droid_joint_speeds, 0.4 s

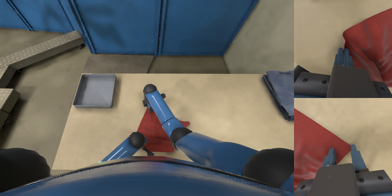R joints -25 21 64 0 -85 -89, 512 -18 824, 0 0 -100, 92 40 0, 38. L joints -47 -20 111 -4 -88 86, 257 46 834, 9 0 -100, 62 -79 6, 3. Torso joints 776. Base. Head 0 60. Camera 97 0 1685, 50 0 -87, 0 -100 0

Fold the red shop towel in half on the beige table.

[0.00, 0.02, -0.07, 0.00, 0.05, 0.00, 0.60, 0.00, 0.00, 0.00, 0.00, 0.00, 0.00, 0.96, 0.000, 0.000, 0.000, 0.000, 0.00, 0.00]
